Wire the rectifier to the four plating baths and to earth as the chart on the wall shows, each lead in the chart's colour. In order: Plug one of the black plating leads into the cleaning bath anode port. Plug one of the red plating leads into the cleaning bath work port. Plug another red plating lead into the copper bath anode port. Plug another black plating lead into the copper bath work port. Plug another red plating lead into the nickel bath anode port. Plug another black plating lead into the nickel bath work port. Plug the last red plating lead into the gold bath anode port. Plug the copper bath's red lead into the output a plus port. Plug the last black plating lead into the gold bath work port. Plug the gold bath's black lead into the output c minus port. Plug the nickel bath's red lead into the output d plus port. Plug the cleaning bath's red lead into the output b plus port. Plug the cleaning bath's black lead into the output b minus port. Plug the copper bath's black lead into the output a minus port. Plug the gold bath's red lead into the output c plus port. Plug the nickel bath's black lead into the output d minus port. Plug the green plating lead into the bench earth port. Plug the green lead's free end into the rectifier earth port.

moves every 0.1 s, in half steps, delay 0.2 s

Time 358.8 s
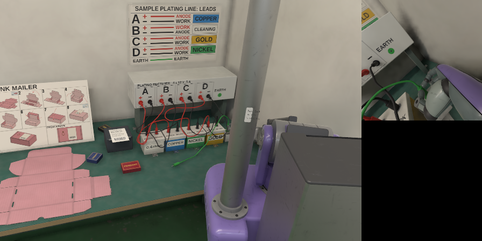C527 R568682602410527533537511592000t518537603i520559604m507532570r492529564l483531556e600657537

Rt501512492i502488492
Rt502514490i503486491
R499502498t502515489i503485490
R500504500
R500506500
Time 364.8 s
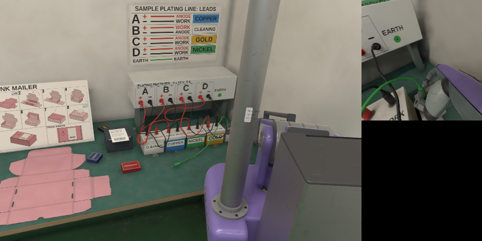C527 R568684603423557529537502593000t518536605i519557603m507532573r492528566l483531557e595647538

hold
R504500499501500504500
R504502499503500507500
R504506499505500507500
R504510499505500502500
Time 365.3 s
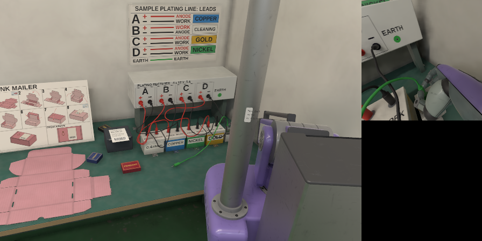C527 R568684603422555530537502593000t519537605i519557603m507532570r492529565l483531557e596648538

R501512497
R499514498504500499500
R499516498i504482488r499500498
R500516500502500499500
R498514501
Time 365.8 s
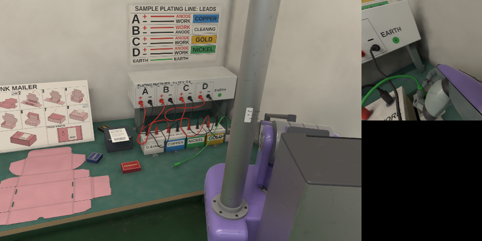C527 R568685603421553532537500593000t521537605i519557603m507532570r492529564l483531557e596651538

hold
Rt498521482
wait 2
Rt498512492i502490495r500500499
R499504498t500499500i500499500r501500500l501500500
R499502498i500501500r499500500l500500499
Rt500499500r499500500l499500500
R499500498t500499500r499500500l500500501
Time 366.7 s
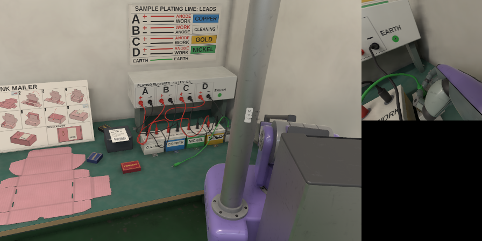C527 R569686602422553532537499593000t522536605i519558603m507532570r492529564l483531556e596652538

R501498497t500499500i500501500l500500501
R503496497t499495500i499505501m500500501l501500501
R507492495t497493499i499507501m500501508r500500503l500500506
R512486491t497496499i499506501m499502511r500502509l500500509
R517478483t497499499i499502501m499503512l500501510
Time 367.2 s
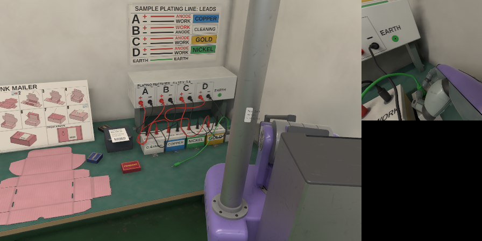C527 R569686602422553532537499593000t522532605i519562604m507532571r492528565l482531557e597651537

R519466471m500501503r500501505l500501505
R520458458501496497500t499501500i500499500m500501503r500501503l500502504
R519458443498488490500m500501503r500501503l500501502
R517460429495478483500m500501503r500501503l500501502
R510468415492466475500m500501503l500500502
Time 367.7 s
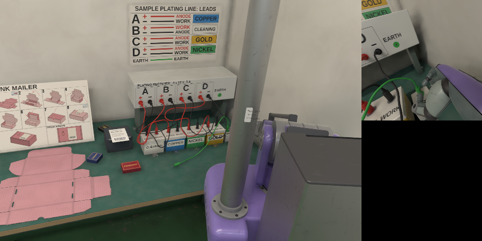C527 R573679596422554531536498593005t518530604i518565605m507534582r492530575l482532567e600644530

R496480403490454468500m500501503l501500503
R481490396486446465500r500500501
R465496393484442463500
R448500394482438466500l500500501
R433504395481438467500m500501500
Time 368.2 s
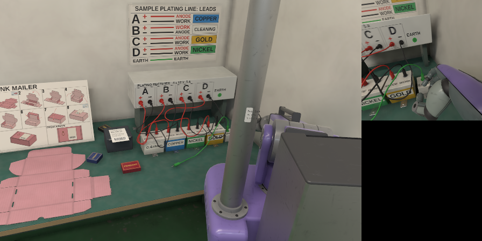C527 R572674573432573502504501600005t518530604i518565605m507536587r492531578l482532570e602630520

R420506405484440470500
R406508414487444471500
R394510426492448473500
R387512437499454477500
R383514447505460481500
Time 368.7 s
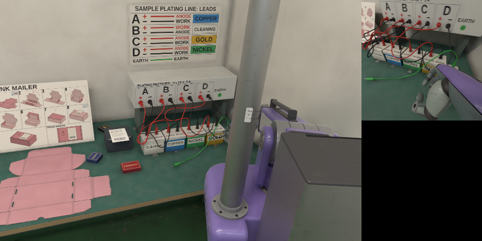C527 R555676548462586466460518590006t518530604i518565605m507536587r492531578l482532571e584623517

R381518454509464484500
R386520467513472490500
R392522476516480496500
R403524488520488501500
R414528495523494504500
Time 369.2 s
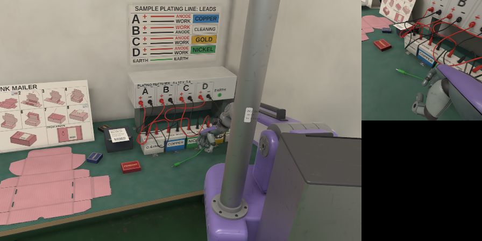C527 R528681537486592464438520576006t518530604i518565605m507536587r492531578l482532571e558623512

R432532503523498504500
R451532506521500505500
R471528507517502504500
R486520508512504504500
R495510504
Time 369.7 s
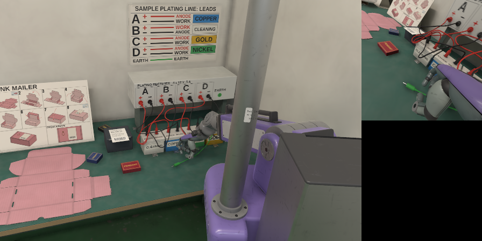C527 R511689537486597479435507575006t518530604i518565605m507536587r492531578l482532571e547630507

hold
hold
hold
R502500499
hold
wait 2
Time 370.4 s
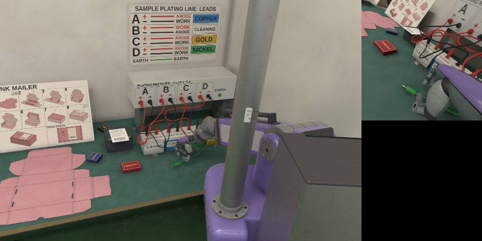C527 R510691538484597483436503577006t518530604i518565605m507536587r492531578l482532571e546632506

R499502496
R495508493
R489518489
R487524488
R487524490
R493520492
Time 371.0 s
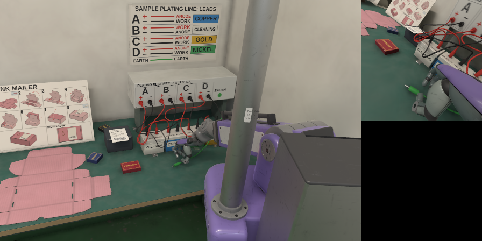C527 R508694537484597483436503577006t518530604i518565605m507536587r492531578l482532571e545635505

R498518494
R501514497
R502510499
R502506499
hold
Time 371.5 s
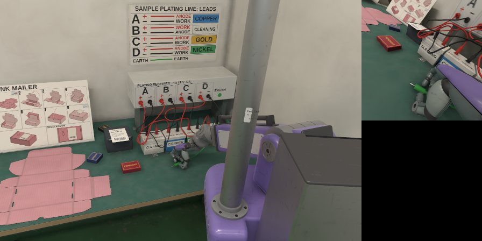C527 R506698536484597483436503577006t518530604i518565605m507536587r492531578l482532571e544639505

R502500499
hold
hold
R502502499i500500501
hold
hold
R502502499499500498500
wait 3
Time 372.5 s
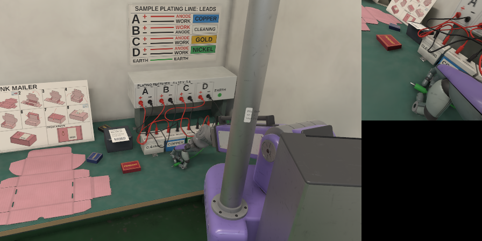C527 R506699536485597483436503577005t518530604i518564604m507536587r492531578l482532571e543639505

Ri499501502
R501500497
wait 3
R502500499t499504500i500497500
Rt500505500i501495499
hold
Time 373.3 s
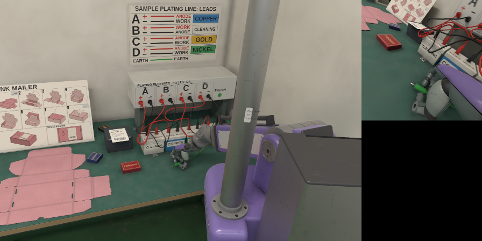C527 R506699536485597483436503577005t518531604i518564605m507536587r492531578l482532571e543639505

R502498499t500503500i501495499
R502494499i501495499
R504486499t500501498i500497498r500500499
R510470498496502500500t502509494i502491494m500498496r500499496l501500497
R518454497489502500500t502516489i503485489l502499496
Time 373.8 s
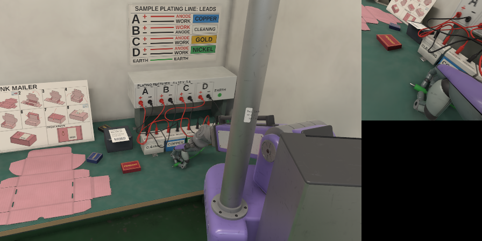C527 R506698536485597483436504577000t517534605i519558604m507536587r492531578l482532571e544638504

R530436499481504496500t502517489i503484488m500498496r500499496
R541422501474510495500t502518489i503483488m500498496r500499496l502499496
R559418509469518493500t502519488m500498496r500499496l501499496
R574422514465528492500m500499496r500499496l501499496
R591430525461540487500t502520486i503484489m500499496r500499496l501499496
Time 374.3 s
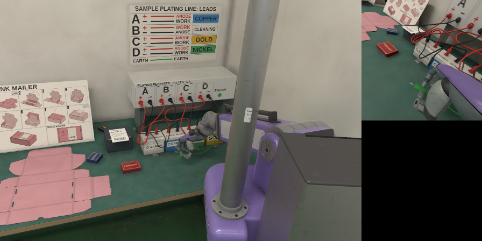C527 R514683535486594469442518579000t518536604i520556602m507533581r492530573l483531564e548624509

R600438530457550484500m500499496r500499496l501500497
R604442535459558482500m500499496r500499496l501500497
R604444537462562480500t503519485m500499496r500499496
R598448541468562478500m500499496r500499496l500501498
R594448547472566479500
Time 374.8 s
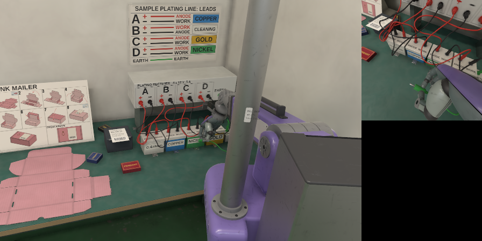C527 R537667542478582447481550585000t517537605i520556603m507532575r492528568l484530559e561609520

R586448555479568480500i503484489m500500497r500500497l500501499
R579448559488570479500
R573448562492572480500
R572448564496572478500
R567450568500572478500m500501499r499501498
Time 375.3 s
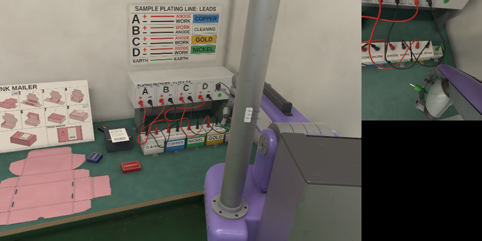C527 R556655555460578452536561570000t517537605i520557603m507532571r492528565l483531557e571598532

R563452572507568478500
R547460582512562476500
R533468595520552473500
R514482608528542472500
R501490618533532470500
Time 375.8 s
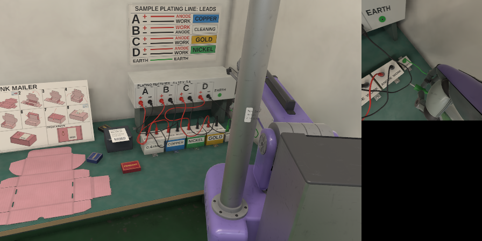C527 R569645575457588481578547542000t517537605i520557603m507533570r492529565l483531557e573588545

R491502615534524472500
R485512609532518477500t503519484i503484490r500500498
R485522588524512484500
R487524565517506489500
R490522540
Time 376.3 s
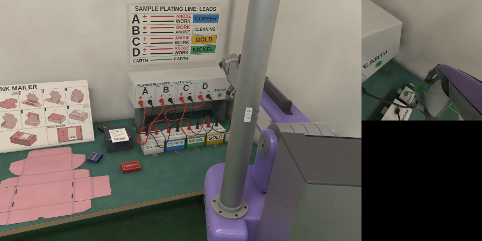C527 R568646602474596510592521533000t518537605i519557603m507533570r492529564l483531557e560593560

R492518524
hold
hold
hold
hold
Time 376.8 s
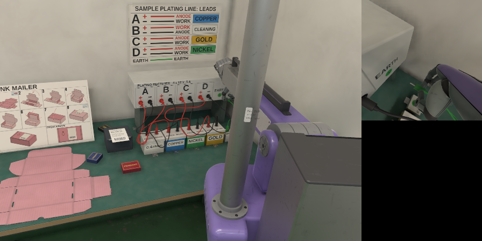C527 R567650609477596514593517533000t518537605i519557604m507533570r492528564l483531557e557597564

hold
hold
hold
hold
R499502509
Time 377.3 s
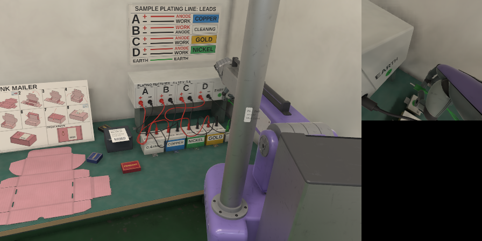C527 R567650609477596514593517533000t518537605i519557604m507533570r492528564l483531557e557597564

R495504519
R489510537
R484512547500498500500
R485510549
R486506542
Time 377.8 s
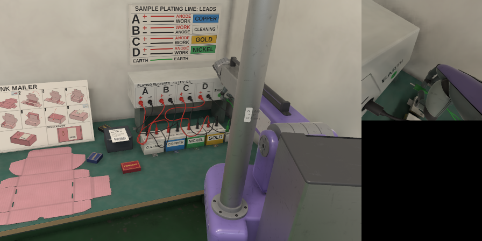C527 R564652615477596514593517534000t518537605i519557604m507533570r492528564l483531557e556598571

R491502527503498501500t503519483
R495500515
hold
R502496499500500500500
hold
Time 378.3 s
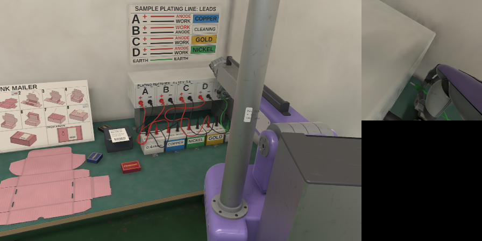C527 R562653622477596514592517535000t519537604i519557604m507533570r492528564l483531557e554600577

hold
hold
hold
hold
hold
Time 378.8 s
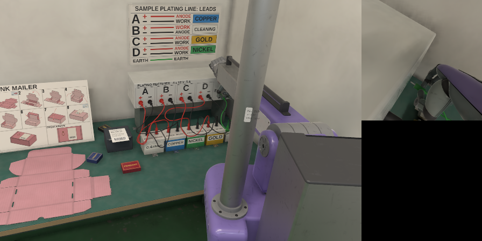C527 R562653622477596514592517535000t519537604i519557604m507533570r492528564l483531557e554599577

hold
R500496500500498500500
R500496504500496500500
R498496507
R499498509
R498498507
R498498507
hold
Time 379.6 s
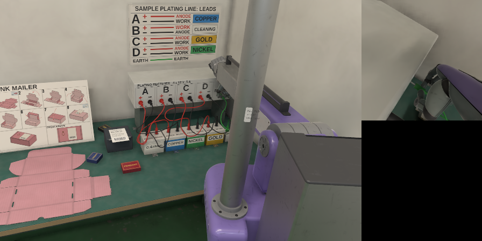C527 R562653623477596513592517536000t519538604i519557604m507533570r492528564l483531557e553599578

hold
hold
R501500497
R502500489
R506498483500498500500
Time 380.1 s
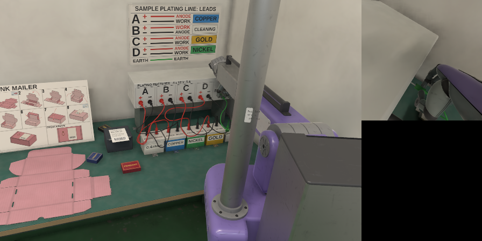C527 R562653623477596513592517536000t518538604i519557604m507533570r492528564l483531557e554599578

R509498479
R507496484
hold
hold
hold
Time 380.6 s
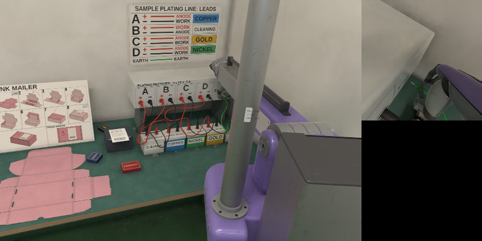C527 R563653620476596513591517537000t519538604i519557604m507533570r492528564l483531557e554599575

R503498497
hold
hold
hold
hold
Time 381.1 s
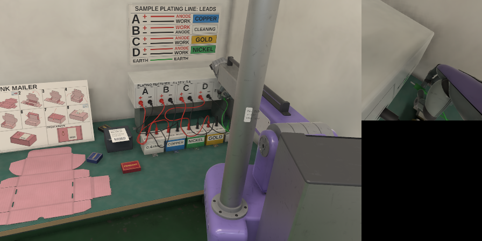C527 R563653620476596513591517537000t519538604i519557604m507533570r492528564l483531557e555599575

hold
hold
R501496502501498502500
R499498503503496501500
R498498505502494499500
R499498503502492499500
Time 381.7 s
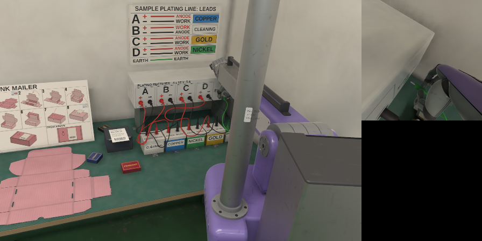C527 R562653621476596513591518538000t520538604i519557604m507533570r492528564l483531557e555599575

R501496502
hold
hold
R501498502501496502500
R500498504501494502500
R498498507500494500500
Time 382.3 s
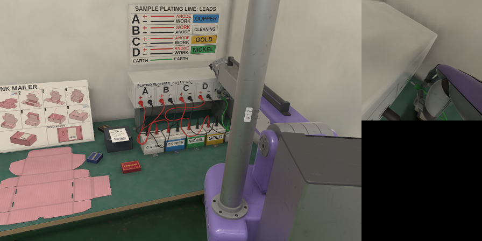C527 R562653622476596513589517542000t520538604i519557604m507533570r492528564l483531557e555600575

R497498508
R497496508
R498496507
hold
hold
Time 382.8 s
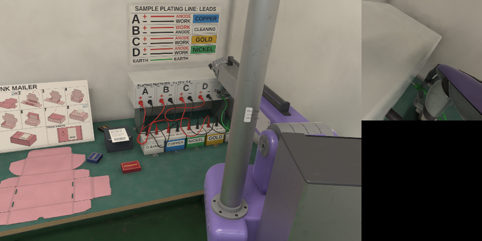C527 R561653624475596512588517544000t520538604i519558604m507533570r492528564l483531557e555600577

Rt500519484i504483488
hold
hold
R499498503500502500500t501520482i504481486
R497498508500506500500
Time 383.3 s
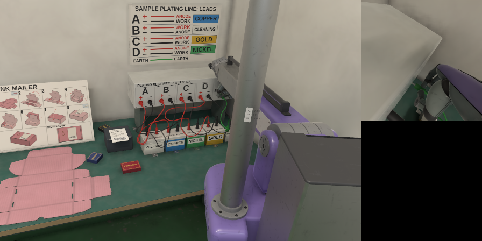C527 R561653624475596512588517544000t518538604i519558604m507533570r492528564l483531557e555600577

R495498510500508500500
R494498513498508501500i504481486
R494498513498508501500
R493500516497508499500
R491500516499508498500
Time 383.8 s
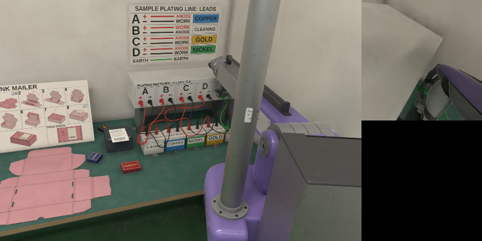C527 R561653626476596513591518539000t516538604i519557604m507533570r492528564l483531557e553599580

R492500518499508498500t506519484i505480483
hold
hold
R494502513
hold
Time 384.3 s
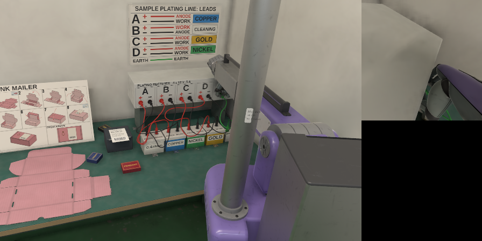C527 R560652627477596514593517533000t514538604i519557604m507533570r492528564l483531557e551599583

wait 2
R498502505t504513491i503487491r500500499
R500500504t501502499i501498499r500500499
R499500503498500501500t500499500i500501500r499500500l499500500
R501500502r499500500l500500499
Rt500499499i499501500r500500499l501500500
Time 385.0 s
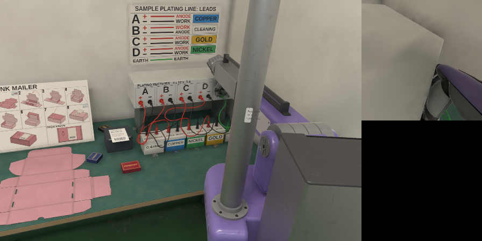C527 R560652628477596514593517534000t514537605i519557604m507533570r492528565l483531557e551599583

R502498499r501500500l501500500
R502496499t500495501i499504501
R503492497t502492500i499508502m500500503r500501505l500500506
R507482491t503493499m500502511r499501505l500500505
R511468485t503498499i500503500m500501508l499501509
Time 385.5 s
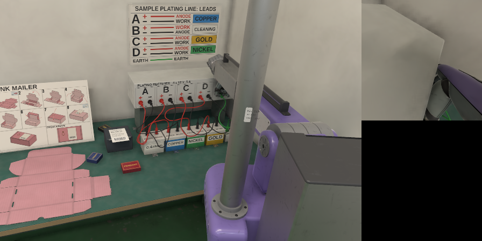C527 R560652628477596513593517533001t514532605i518562605m507533570r492528566l483531557e551598584

R518452474m499502511r499502506l500500505
R522438462t501502500l500500506
R525422447r500502504l500500505
R527410438m500501503r500501503
R529404431m500501503
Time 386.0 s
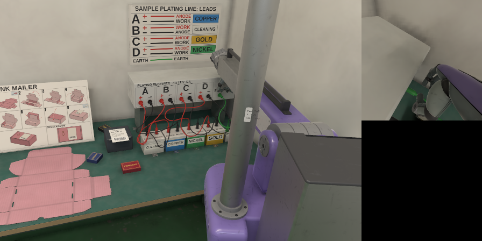C527 R564640621477596513593517533005t518530604i518566605m506534584r491531575l482531566e555588576

R528410433r500500502l500501502
R520428447m500501502l500501502
R513450463m500501501
R505476481l500501502
R503490492
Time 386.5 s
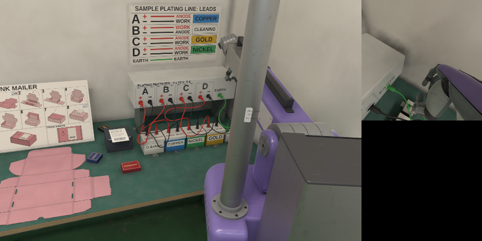C527 R569622607477596513593517534005t518531604i518566605m506536587r491532578l482532570e559573563

hold
hold
hold
hold
hold
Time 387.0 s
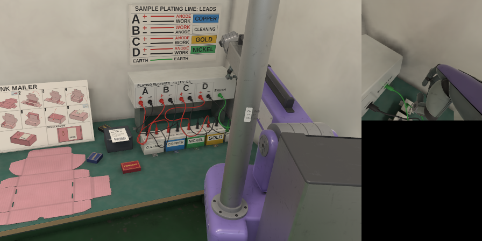C527 R569621607477596513593517533005t518531604i518566605m506536587r491532578l482532571e560572563

hold
hold
hold
hold
hold
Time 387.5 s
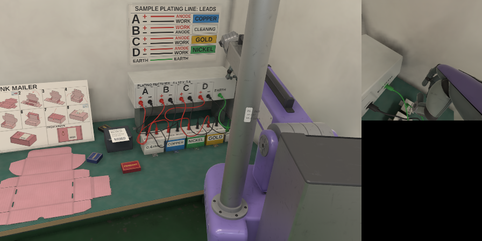C527 R569621607477596513593517533005t518531604i518566605m506536587r491532578l482532571e560572563

done
